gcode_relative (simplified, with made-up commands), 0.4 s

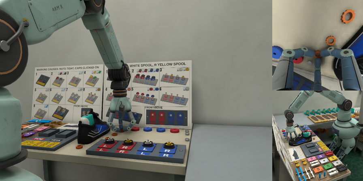R 565 3 5, 0 0 -100, 8 100 0, 17, tips 0 -17 132, 15 8 132, -14 8 132. Base. Camera -264 -337 265, 95 31 -10, 30 -95 -4

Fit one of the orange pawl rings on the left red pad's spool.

G91 G1 X-24.7 Y-3.1 Z27.0 A0.0 B0.0 C0.0 S2.7
M100 (thumb) 0.0 1.2 -1.8
M100 (index) -2.0 -2.0 -1.5
M100 (middle) 1.2 -0.9 -1.7
